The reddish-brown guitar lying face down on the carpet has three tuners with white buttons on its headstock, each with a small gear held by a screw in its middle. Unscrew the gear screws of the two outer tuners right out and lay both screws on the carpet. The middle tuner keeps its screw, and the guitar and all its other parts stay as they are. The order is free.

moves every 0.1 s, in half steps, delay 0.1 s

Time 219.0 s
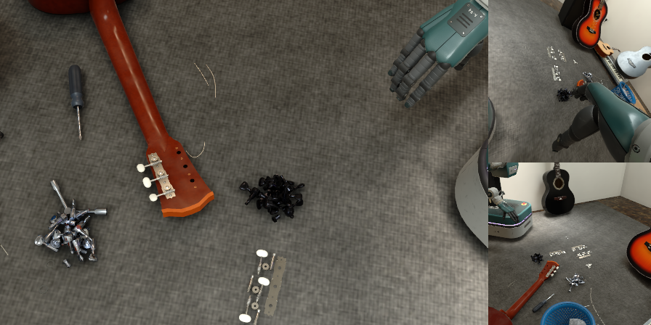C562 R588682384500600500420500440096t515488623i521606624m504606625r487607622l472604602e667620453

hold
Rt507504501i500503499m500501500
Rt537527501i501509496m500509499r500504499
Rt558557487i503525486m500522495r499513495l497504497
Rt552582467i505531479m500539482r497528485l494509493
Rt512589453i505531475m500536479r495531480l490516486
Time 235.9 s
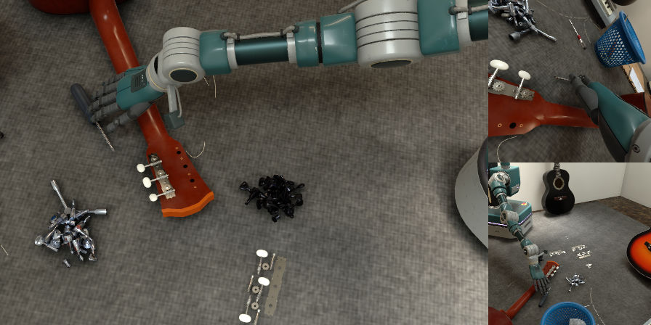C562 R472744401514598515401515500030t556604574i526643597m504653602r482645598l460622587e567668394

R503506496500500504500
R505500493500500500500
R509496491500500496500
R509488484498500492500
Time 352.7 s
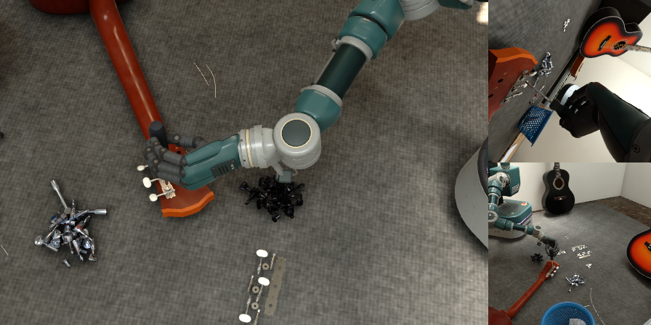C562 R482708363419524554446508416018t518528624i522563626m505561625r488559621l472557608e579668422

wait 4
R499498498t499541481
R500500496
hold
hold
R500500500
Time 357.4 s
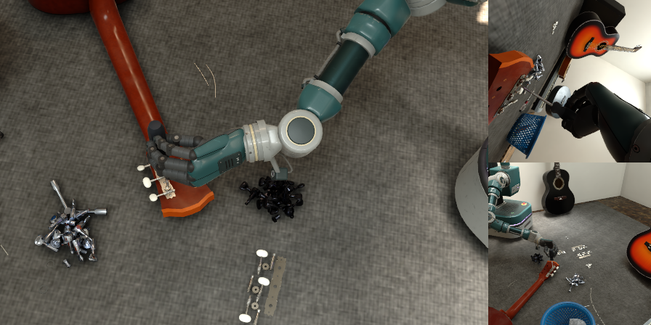C562 R482710364412520543455492411019t512528624i522562625m503562626r487562622l472558609e583669426

R504498500
R503492501
R501486502
R501482502500502500500
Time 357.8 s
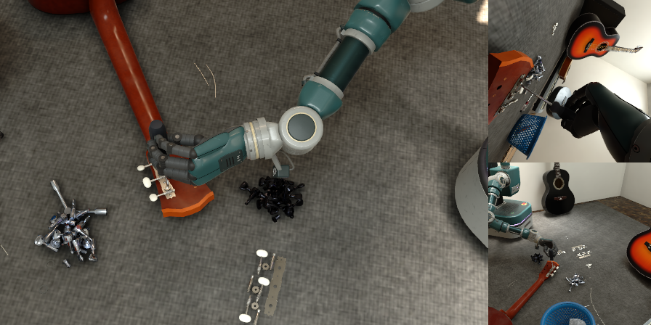C562 R482709364412522542456493411019t514528624i522562625m503561625r488561622l473557608e582668427

R497484499501510497500
R496492497503516494500
R497496495506520490500
R497498495506522490500
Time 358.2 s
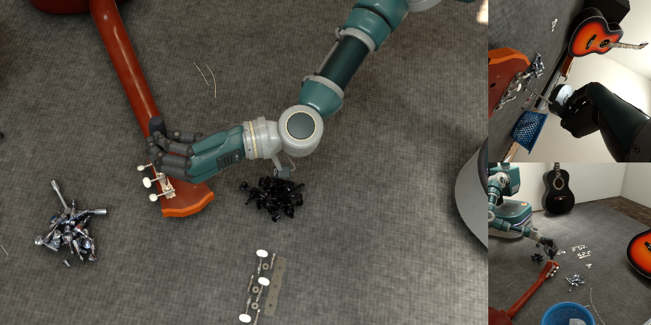C562 R482707364416524549449496414019t515528624i522562625m503561625r488560622l473557608e580668424

R500498496506522490500
R500500496504520491500t504542479
R498498496503514494500
R499500498
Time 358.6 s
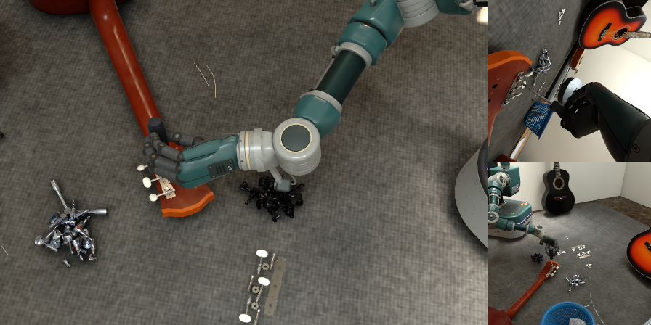C562 R482708364426528562436503423019t515528624i522562625m503561625r488560622l473557608e578671418

hold
Rt503542479i498477490
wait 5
Rt502542479
hold
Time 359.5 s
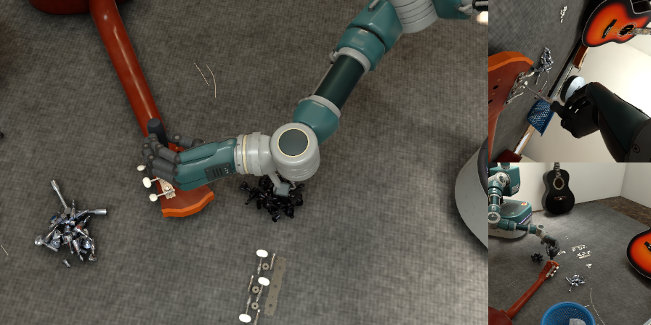C562 R482708364427528563435504424019t515528624i522562625m503561625r488561622l473557608e578671418

hold
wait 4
Rt501542479
hold
hold
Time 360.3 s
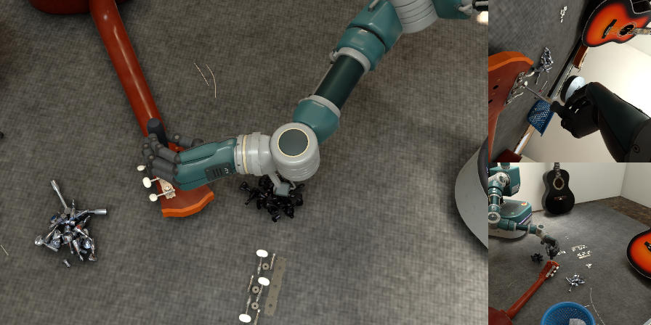C562 R482708364427528563435504424019t514528624i522562625m503561625r488561622l472557608e578671418

hold
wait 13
Rt500542479
hold
hold
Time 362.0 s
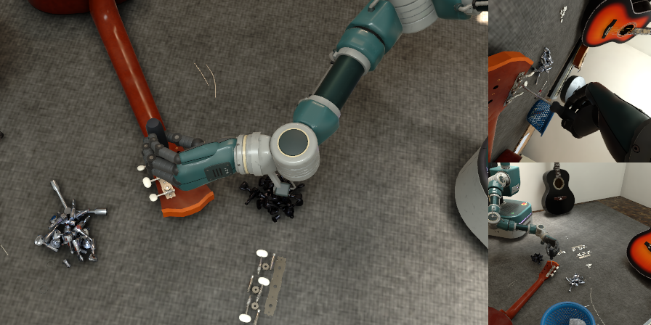C562 R482708364427528563435504424019t513528624i522562625m503562625r488561622l472558609e578671418

hold
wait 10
R500498500497500504500
R500498500497502506500
R501500502497504508500
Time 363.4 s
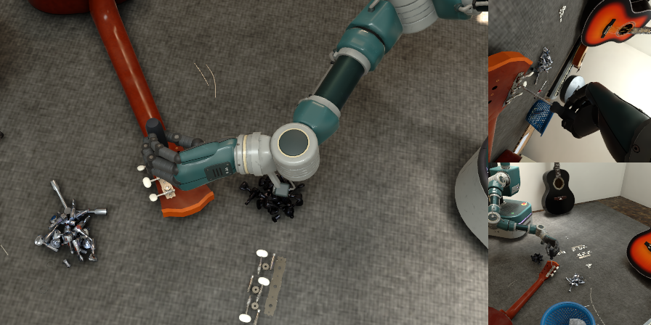C562 R482708364427527563435502424019t513528624i522562625m503562625r488562622l472558609e579672417

R500500500497504508500
R500502500497504506500
R500502500497504506500
R500502500497502506500
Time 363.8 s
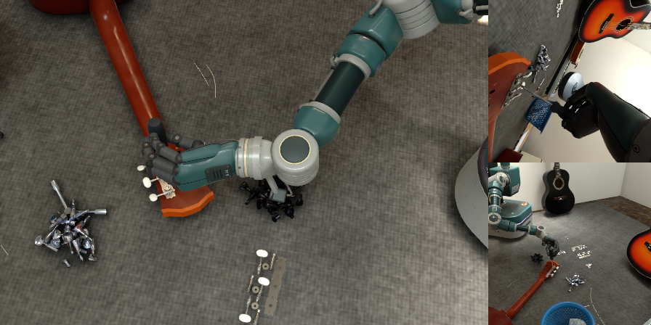C562 R482708364428525564433497426019t513528624i522562625m503562625r488562622l472558609e579674416

R500502500497502506500
R500500500498502505500
hold
hold
